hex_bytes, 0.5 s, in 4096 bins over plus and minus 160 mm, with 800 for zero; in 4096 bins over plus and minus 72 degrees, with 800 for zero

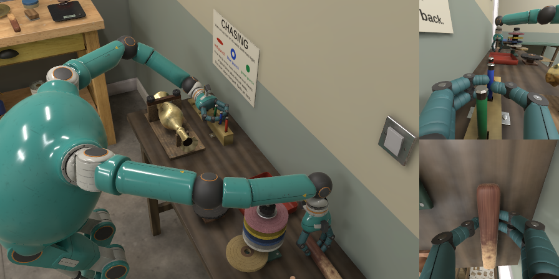R 320 1072 773, 8 98 -16, 91 -1 42, 26, tips 0 -22 145, 12 21 146, -12 20 146. L 56 1016 1327, 54 11 -84, -84 2 -54, 1, tips 0 11 130, 12 -8 131, -12 -8 130. Base. Camera 1092, 1 64 76, 100 -1 0

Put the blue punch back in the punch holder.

8028018067FB80B7F2BD68006508B480098D89D80097188383C7FC7F68017FF804F0C8008FE87980071A87E8006F08B4800800800
